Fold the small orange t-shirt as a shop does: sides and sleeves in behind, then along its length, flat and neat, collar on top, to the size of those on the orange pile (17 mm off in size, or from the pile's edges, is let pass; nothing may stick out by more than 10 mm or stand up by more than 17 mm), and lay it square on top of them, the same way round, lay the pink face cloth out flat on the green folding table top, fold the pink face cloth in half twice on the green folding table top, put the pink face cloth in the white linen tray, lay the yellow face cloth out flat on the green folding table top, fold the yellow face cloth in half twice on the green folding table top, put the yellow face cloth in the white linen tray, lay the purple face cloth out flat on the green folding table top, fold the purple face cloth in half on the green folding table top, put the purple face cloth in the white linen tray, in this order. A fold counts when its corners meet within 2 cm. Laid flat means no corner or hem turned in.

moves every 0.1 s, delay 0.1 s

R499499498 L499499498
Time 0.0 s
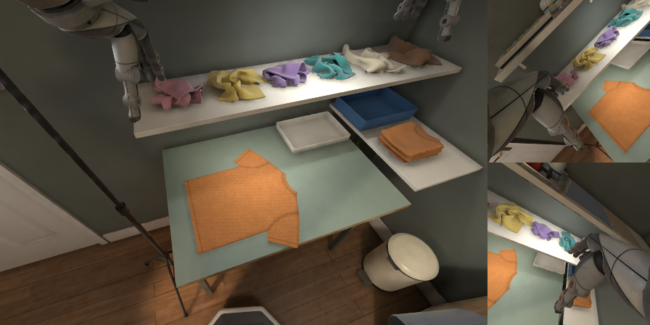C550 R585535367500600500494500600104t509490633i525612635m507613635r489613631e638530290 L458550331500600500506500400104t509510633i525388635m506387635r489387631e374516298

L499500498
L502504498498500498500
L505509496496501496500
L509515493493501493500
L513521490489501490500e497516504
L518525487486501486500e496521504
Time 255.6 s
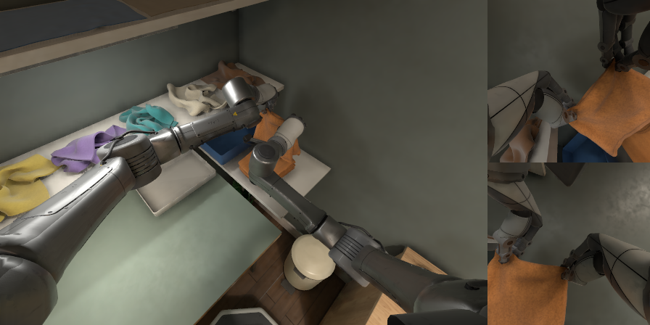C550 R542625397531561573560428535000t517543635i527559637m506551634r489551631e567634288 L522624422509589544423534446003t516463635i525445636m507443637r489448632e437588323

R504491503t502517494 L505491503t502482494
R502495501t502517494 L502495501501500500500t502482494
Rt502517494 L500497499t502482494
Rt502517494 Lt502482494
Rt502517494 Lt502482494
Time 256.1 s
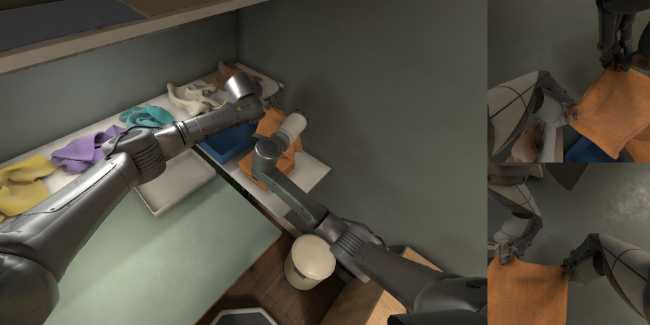C550 R545621399533559574560427532000t517543635i527559637m506551634r489551631e568633289 L525621425510589545423536447003t516463635i525445636m507443637r489448632e441585324

Rt502517494 Lt502482494
Rt502517494 Lt502482494
R499499498t502517494 Lt502482494
Rt502517494 L499499498t502482494
Rt502517494 Lt502482494
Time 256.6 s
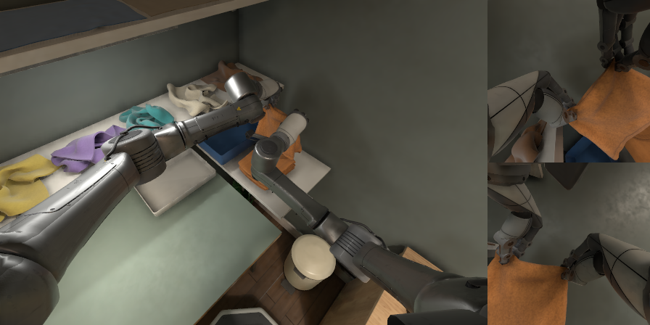C550 R545621399533559574560427532000t517543635i527559637m506551634r489551631e568633289 L525621425510589545423536447003t516463635i525445636m507443637r489448632e441585324

R499498498t502517494 L499499498t502482494
Rt502517494 Lt502482494
Rt502517494 Lt502482494
Rt502517494 Lt502482494 B502497500
Rt502517494 Lt502482494 B510488500
Rt502517494 Lt502482494 B519477500
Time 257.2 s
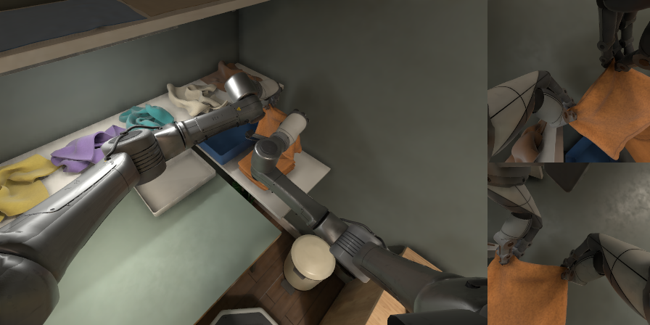C550 R545621399533559574560426532000t517543635i527559637m506551634r489551631e569633290 L525620425510588546423536447003t516463635i525445636m507443637r489448632e441585324

Rt502517494 Lt502482494 B525469500
Rt502517494 Lt502482494 B526468500
Rt502517494 Lt502482494 B521475499
Rt502517494 Lt502482494 B511487499
Rt502517494 Lt502482494
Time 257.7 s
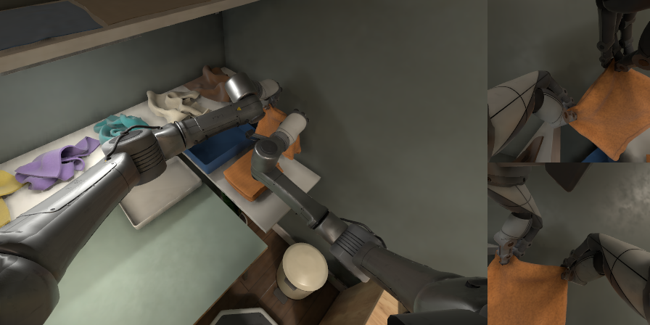C550 R543622398532560573560427533000t517543635i527559637m506551634r489551631e564633286 L524622424509589545423535446003t516463635i525445636m507443637r489448632e437585320

Rt502517494 Lt502482494
Rt502517494 Lt502482494
Rt502517494 Lt502482494
Rt502517494 Lt502482494
Rt502517494 Lt502482494
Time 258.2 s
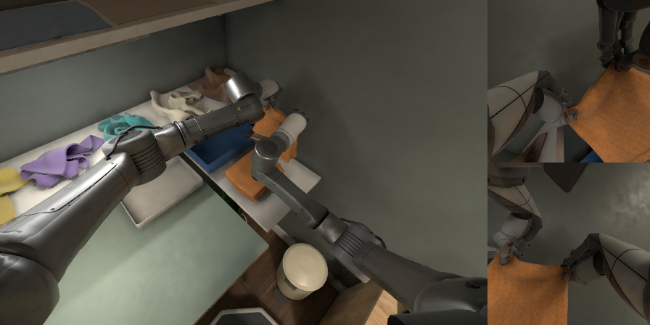C550 R545621400533559574560427532000t517543635i527559637m506551634r489551631e569633290 L525620425510588545423536447003t516463635i525445636m507443637r489448632e441585325

Rt502517494 Lt502482494
Rt502517494 Lt502482494
Rt502517494 Lt502482494
Rt502517494 Lt502482494
Rt502517494 Lt502482494
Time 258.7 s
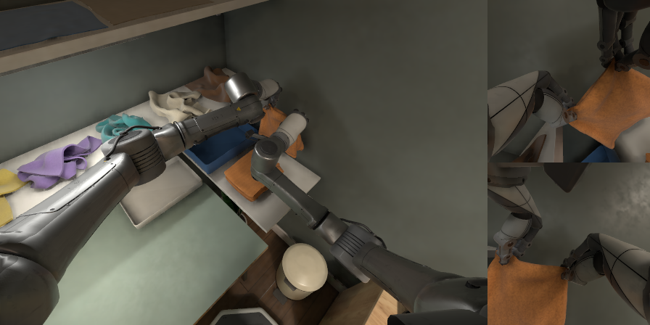C550 R545621399533559574560427532000t517543635i527559637m506551634r489551631e569633290 L525620425510588545423536447003t516463635i525445636m507443637r489448632e441585324

Rt502517494 Lt502482494
Rt502517494 Lt502482494
Rt502517494 Lt502482494
Rt502517494 Lt502482494
Rt502517494 Lt502482494
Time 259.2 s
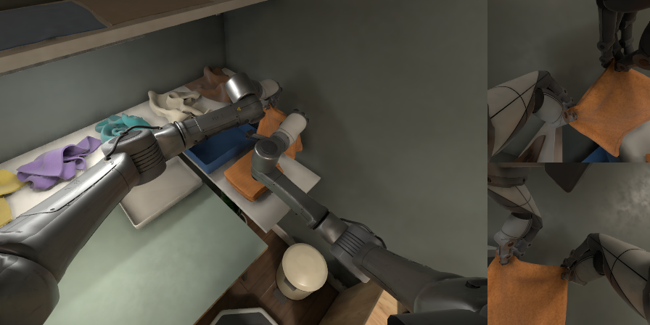C550 R544621399533559574560427532000t517543635i527559637m506551634r489551631e568633289 L525621425510589545423536447003t516463635i525445636m507443637r489448632e440585324

Rt502517494 Lt502482494
R500499499t502517494 Lt502482494
Rt502517494 Lt502482494
Rt502517494 Lt502482494
Rt502517494 Lt502482494
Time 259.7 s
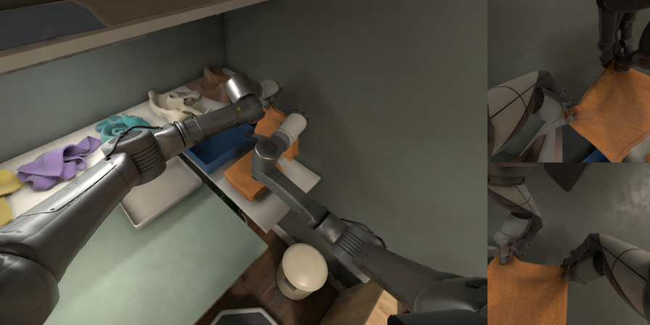C550 R545621399533559574560427532000t517543635i527559637m506551634r489551631e568633289 L525621425510589545423536447003t516463635i525445636m507443637r489448632e440585324

Rt502517494 Lt502482494
Rt502517494 Lt502482494
Rt502517494 Lt502482494
Rt502517494 Lt502482494
Rt502517494 Lt502482494
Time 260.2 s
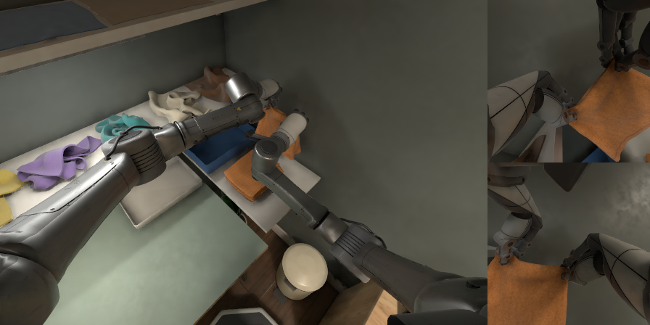C550 R545621399533559574560427532000t517543635i527559637m506551634r489551631e568633289 L525621425510589545423536447003t516463635i525445636m507443637r489448632e441585324

Rt502517494 Lt502482494
Rt502517494 Lt502482494
Rt502517494 Lt502482494
Rt502517494 Lt502482494
Rt502517494 Lt502482494
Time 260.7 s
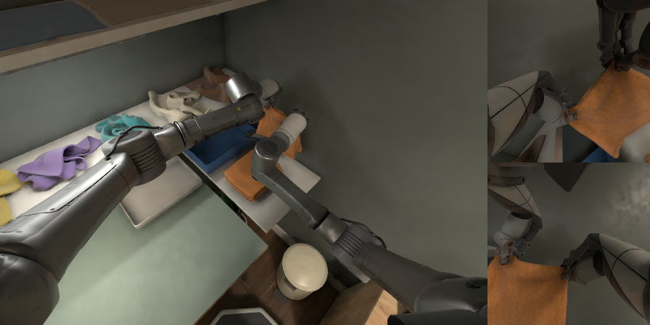C550 R545621399533559574560427532000t517543635i527559637m506551634r489551631e568633289 L525621425510589545423536447003t516463635i525445636m507443637r489448632e441585324

Rt502517494 Lt502482494
Rt502517494 Lt502482494
Rt502517494 Lt502482494
R499501499t502517494 L499501498t502482494
R499506499t502517494 L499506499t502482494
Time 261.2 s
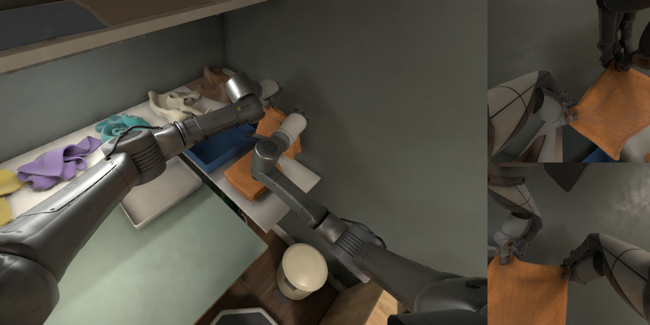C550 R545621399533559574560427532000t517543635i527559637m506551634r489551631e568633289 L525621425510589545423536447003t516463635i525445636m507443637r489448632e441585324

R498510499t502517494 L498511499t502482494
R498513500t502517494 L498514499t502482494
R498515500t502517494 L498515499t502482494
R498516499t502517494 L497516499t502482494
R498515499t502517494 L497515499t502482494
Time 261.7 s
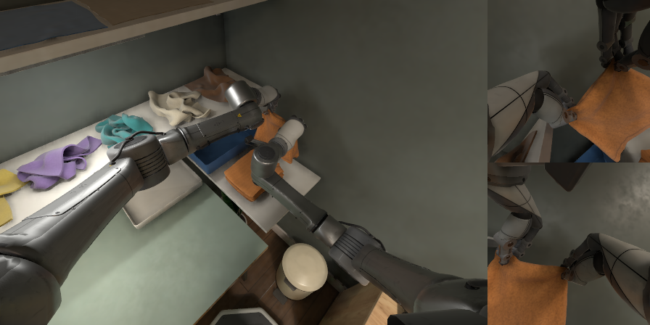C550 R544628400533559574560427532000t517543635i527559637m506551634r489551631e568634288 L524628425510589545423536447003t516463635i525445636m507443637r489448632e442588323

R498515499t502517494 L498515498t502482494
R497516497t502517494 L497516497t502482494
R496516496t502517494 L496517496t502482494
R495514495t502517494 L494515494t502482494
R494512494t502517494 L493512493t502482494
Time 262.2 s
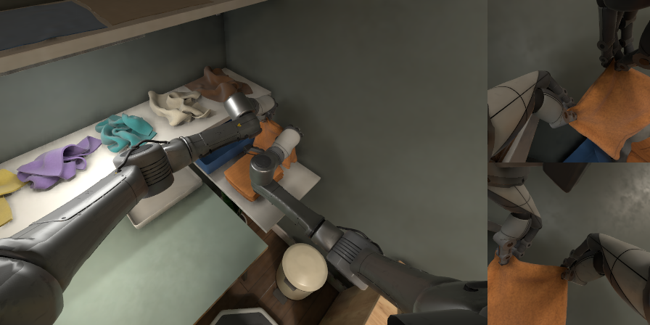C550 R543638399533559574560427532000t517543635i527559637m506551634r489551631e566635286 L523638425510589545423536447003t516463635i525445636m507443637r489448632e444592321

R491508492t502517494 L491508491t502482494
R490504490t502517494 L490504489t502482494
R488502489500499500500t502517494 L487503488501499500500t502482494
R487502487t502517494e497501498 L486502487501499501500t502482494
R487502487t502517494 L486503486t502482494
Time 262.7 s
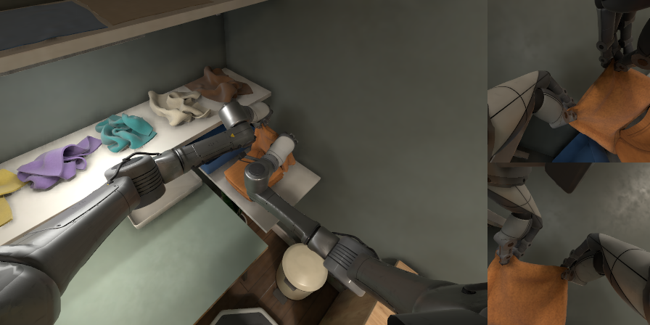C550 R538642395532559574560427533000t517543635i527559637m506551634r489551631e564637283 L517642420509588546424536446003t516463635i525445636m507443637r489448632e438599317

R487502487500499500500t502517494 L487503486t502482494
R488503488t502517494 L487504487500499500500t502482494
R489504488t502517494 L488504487t502482494
R489506488501499500500t502517494 L488505488t502482494
R489506489t502517494 L489506488t502482494
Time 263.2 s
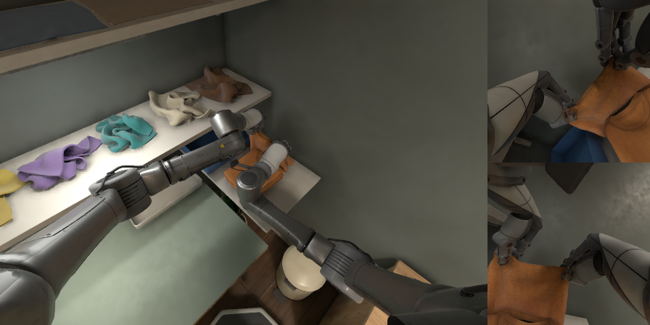C550 R532644389531559574559427533000t517543635i527559637m506551634r489551631e562639280 L511644414508588547424536445003t516463635i525445636m507443637r489448632e429605313

R490507489t502517494 L489508488500499500500t502482494
R489507489t502517494 L490508489t502482494
R490507489500499500500t502517494 L490508489t502482494
R490507490t502517494 L489507489t502482494
R491509490t502517494 L489509489500499500500t502482494
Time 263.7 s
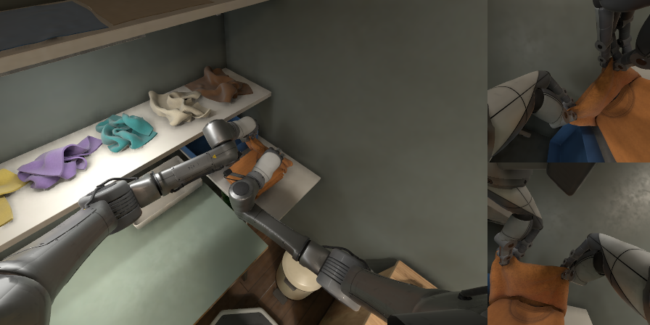C550 R525649383530559575558426534000t517543635i527559637m506551634r489551631e559640277 L505649408508588547425536445003t516463635i525445636m507443637r489448632e423610308

R492509490499499500500t502517494 L491509490t502482494
R492509490t502517494 L491510490t502482494
R492510490t502517494 L491510489t502482494
R492510490500499499500t502517494 L491510490499499500500t502482494
R492510491499499499500t502517494 L491510490t502482494
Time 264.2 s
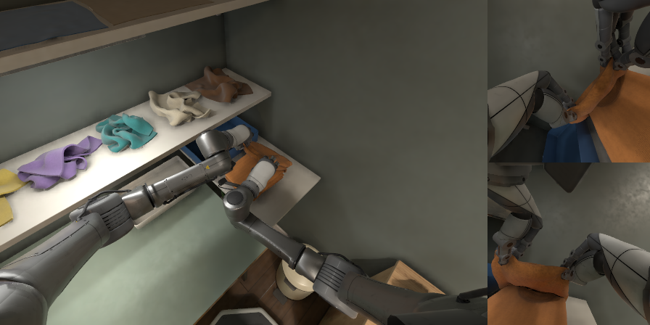C550 R521655379530559575558426535000t517543635i527559637m506551634r489551631e556642274 L499654403507588547425536444003t516463635i525445636m507443637r489448632e418615302

R492510491t502517494 L492510490t502482494
R492510490t502517494 L492510489t502482494
R492510490t502517494 L491511489499500500500t502482494
R492510490499500500500t502517494 L491510490t502482494
R492510490t502517494 L491510490499500499500t502482494
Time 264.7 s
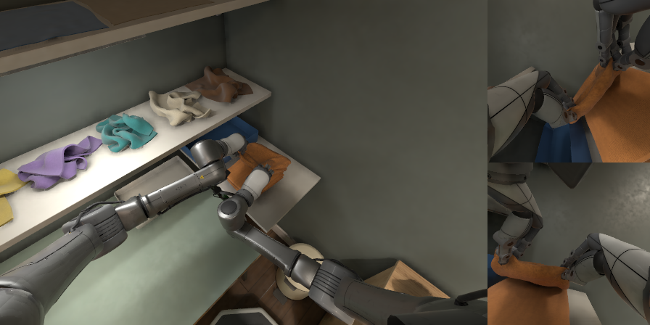C550 R516661374530560575557426536000t517543635i527559637m506551634r489551631e553643271 L494661398507589545426535443003t516463635i525445636m507444637r489448632e414619297

R492509490t502517494 L492510490t502482494
R493509491499500500500t502517494 L492509490t502482494
R494508492t502517494 L493507491t502482494
R495506493t502517494 L494506493499500500500t502482494
R497504494t502517494 L496505495t502482494
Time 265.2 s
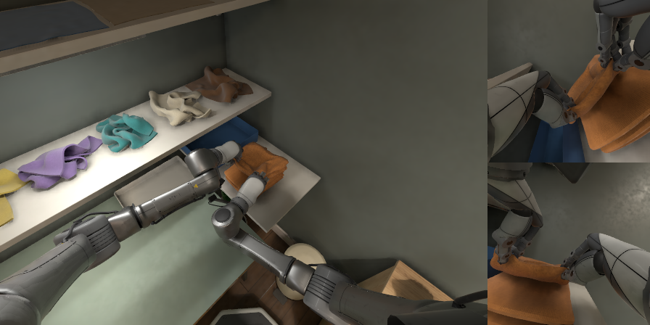C550 R512666370530561574557427537000t517543635i527559637m506551634r489551631e550643269 L490666393508589544426535442003t516463635i525445636m507444637r489448632e410622292

R498502497t502517494 L499502497t502482494
Rt502517494 L500500498t502482494
Rt502517494 Lt502482494
R501499498t502517494 Lt502482494
Rt502517494 Lt502482494
Rt502517494 Lt502482494
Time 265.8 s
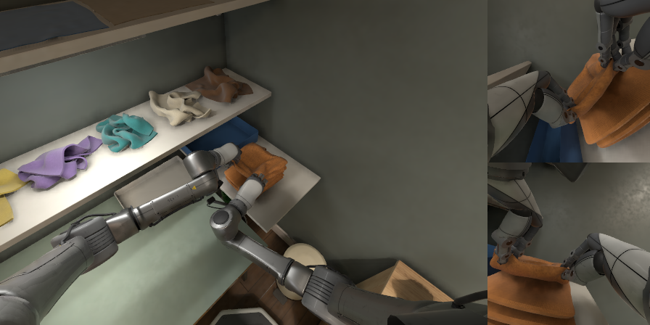C550 R511667369530561574557427537000t517543635i527559637m506551634r489551631e549643268 L489667392508590544426535442003t516463635i525445636m507444637r489448632e409623290

R501499499t502517494 L501499499t502482494
R502499500t502517494 L502499500t502482494
Rt502517494 Lt502482494
Rt502517494 Lt502482494
Rt502517494 L501499499t502482494
Rt502517494 Lt502482494
Rt502517494 Lt502482494
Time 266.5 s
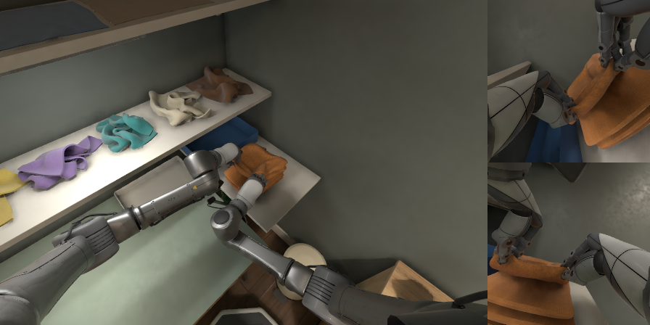C550 R512667369530561574557427537000t517543635i527559637m506551634r489551631e549643268 L490667393508590544426535442003t516463635i525445636m507444637r489448632e410623291

R499501497499500499500t502517494 L499500497t502482494
R497502496499501498500t502517494 L498502496499501501500t502482494
R496503495499502498500t502517494e493497507 L496503495498501501500t502482494
R495504494498503498500t502517494e493496509 L495504494498501501500t502482494
R494504493498503497500t502517494e491497508 L494504493498501501500t502482494
R494503493499503497500t502517494e490497507 L494503493498501501500t502482494
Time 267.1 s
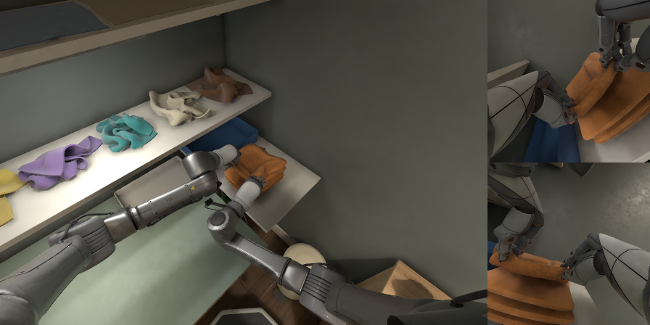C550 R510669368533561572556426537000t517543635i527559637m506551634r489551631e547643270 L488668391508590542426533442003t516463635i525445636m507444637r489448632e408622291

R494503493499503497500t502517494e490497506 L495503493498501500500t502482494
R494503493498503497500t502517494e490496506 L495503493498501500500t502482494e491493503
R494502493498502497500t502517494e490496506 L494502492498501501500t502482494
R494501493499502498500t502517494e491496505 L494502493t502482494
R496501494499502498500t502517494e493497506 L496502494499501500500t502482494
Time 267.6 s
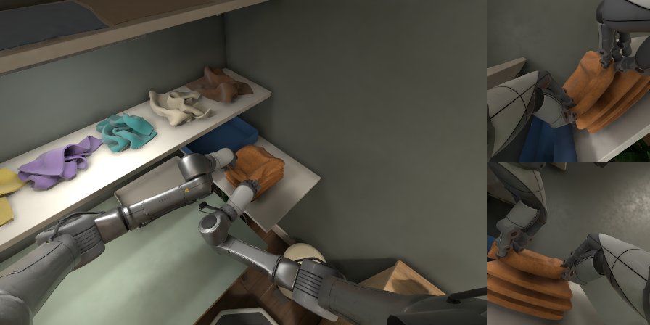C550 R506671364541561568553423537000t517543635i527559637m506551634r489551631e542641272 L485671387507592539424530442003t516463635i525445636m507444637r489448632e403620290

R497500496t502517494e495497506 L498501495499501500500t502482495
R499500498t502517494e497498504 Lt502482495
Rt502517494 Lt502482494
Rt502517494 Lt502481494i498511496
Rt502517494 Lt502481494
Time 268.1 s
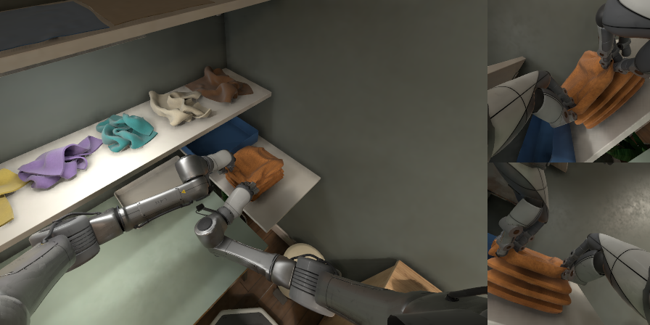C550 R505672362543560567552423536000t517543635i527559637m506551634r489551631e541640274 L483672386508592537424530443003t516464635i525445636m507444637r489448632e401619290

Rt502517494 Lt502482494
Rt502517494 Lt502481494
Rt502517494 Lt502481494
Rt502517494 Lt502481494
R500500498t502517494 L500500498t502481494
R500501497t502517494e499499504 L499501497t502481494
R499502497t502517494e499498506 L499502497t502481494
R499502497t502517494e498498506 L499503497t502481494
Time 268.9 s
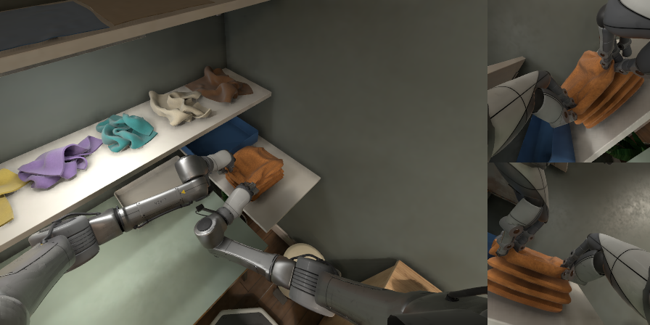C550 R505672362543561567552423536000t517543635i527559637m506551634r489551631e541640274 L483672386508592537424530443003t516464635i526445636m507444637r489448632e401619290

Rt502517494 L499503497t502481494
Rt502517494 Lt502481494
Rt502517494 Lt502481494
Rt502517494 Lt502481494
Rt502517494 Lt502481494
R499499498t501511496i497490497m500503501r500504501 L499501497t501486496i498506498m500503498r500496500
R498498497t499497498i498503499m500514502r500509500e499498505 L497500496t500498498i500490502m500492499r500488500
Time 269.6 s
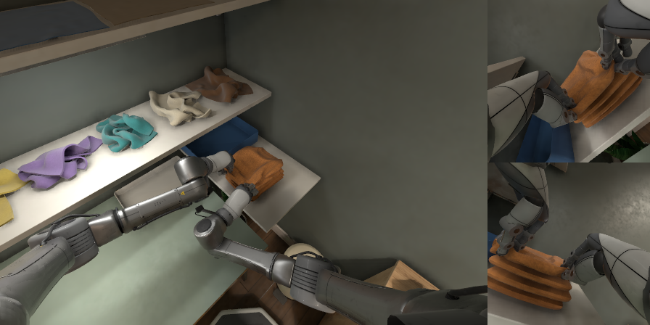C550 R504673361543561567552423536000t517543635i527559637m506551634r489551631e541640275 L483672385508592538424530443003t516464635i526445636m507444637r489448632e400620289

R497496495t497485499i499513499m500519502r500520501e500497506 L496499495t499507499i500483500m500484499r500476502
R496495495t497483500i499516499m500520501r500516500e499498505 L495497494t498510499i500482500m500483499r500484500
R496495494t498485500i498514497m500515500e498498505 L496495494t498511500i499483498r500491499
R497495494t499494500i499505499m500506500r500507500e499498505 L497494494t499505500i499490498m500496500r500496498
R497494495t500499500i499500500m500501500e499498505 L497494495t500501500i500498499
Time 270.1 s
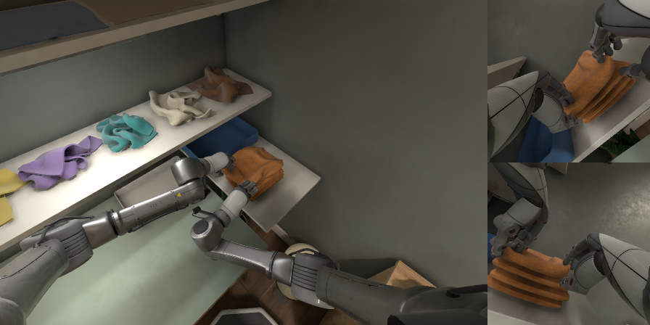C550 R502671359543560567552423536032t515527634i525575636m506574635r489571631e541639277 L480671383508592537424530443030t515473634i525426636m507426635r489428632e398619287

R497494495r500503500e498498506 L496494495i500502500r500498500
R497494495m500499500e498497506 L496494495
R497494495e498497505 L497493494501500501500
R497494494501500501500e498498505 L497494494
R497494494e499498506 L497494495
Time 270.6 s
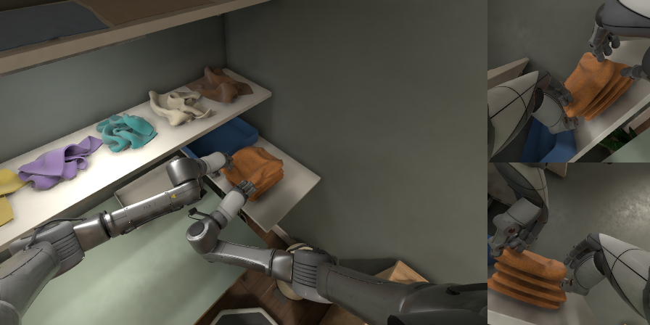C550 R500669357543560567552423536033t515526634i524575636m506575635r489575631e541638279 L478669381508592538424530443032t515474634i524425636m507425635r489424631e394618285

R498494496e499498506 L498495496
R499496498e499497506 L500496497
R500498498e498498504 L500497498
Re498499502
hold
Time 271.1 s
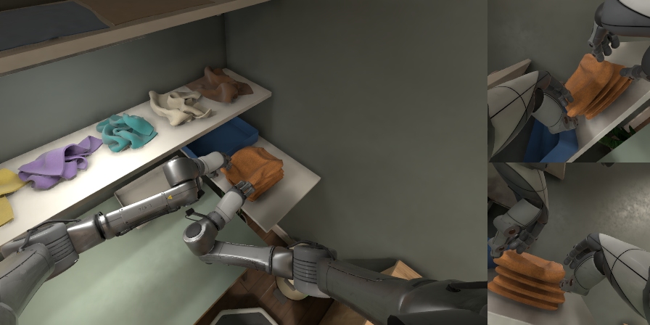C550 R498667355543560567553423536033t515526634i524575636m506575635r489575631e542637281 L477666379507592538423529443032t515474634i524425636m507425635r489424631e392618285

hold
R503496497500497501500 L501497496500500501500
R505493495499493501500e520506496 L500494494500499501500
R509490493497490501500e530508491 L500491491500498501500
R511488492496487501500e535508489 L500489489499498502500
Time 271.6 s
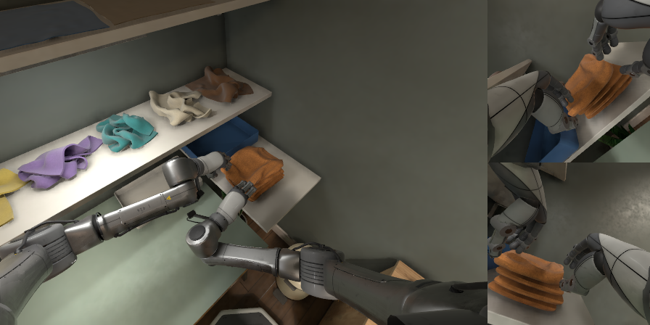C550 R499665354537562569551424541033t515526634i524575636m506575635r489575631e546638280 L476665377506592538424529442032t515474634i524425636m507425635r489424631e391617284

R511488491496486501500e537507487 L500488489
R511489491496486501500 L501489490499499502500
R511490492495487501500 L501490491498498502500
R511491492495488500500 L501490492498498502500
R512492493495488500500 L502490493498498502500
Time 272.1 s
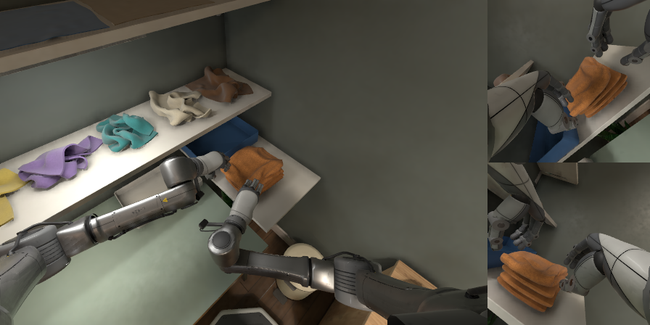C550 R503660351520569570541429558033t515526634i524575636m506575635r489575631e566641276 L475660373502593536425525439032t515474634i524425636m507425635r489424631e389617283

R512493493494487499500 L503491492498498502500
R513492494493488499500 L504491492498498502500
R515492495493488499500 L504492492497498502500
R516493496493488499500e537486505 L503492493497498502500
R517494498493488499500e536483507 L503492493497499502500
